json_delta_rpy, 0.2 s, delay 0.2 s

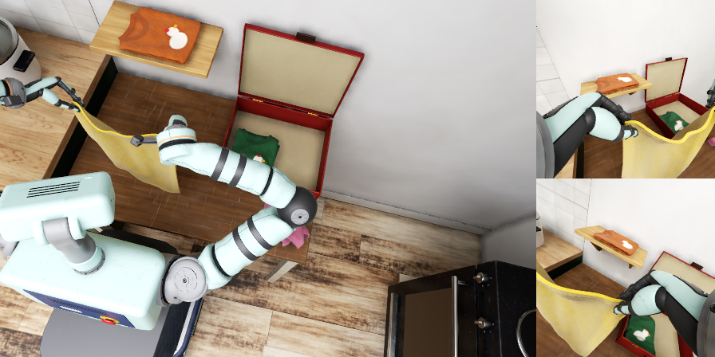R 387 -72 1229, 0 36 -93, 100 0 0, 0, tips 13 34 106, 19 45 106, 2 40 106. L 388 153 1262, 0 -67 -75, -100 0 0, 0, tips 13 -32 105, 19 -45 106, 3 -42 105. Base. Camera -6 -322 2036, 40 -2 -92, 23 -97 12

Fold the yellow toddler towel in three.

{"right": {"position": {"x": -2.7, "y": 0.8, "z": 2.7}, "rotation": {"roll": -1.3, "pitch": 0.1, "yaw": 0.1}}, "left": {"position": {"x": -2.2, "y": 1.5, "z": -3.9}, "rotation": {"roll": 0.3, "pitch": 0.1, "yaw": 0.0}}}
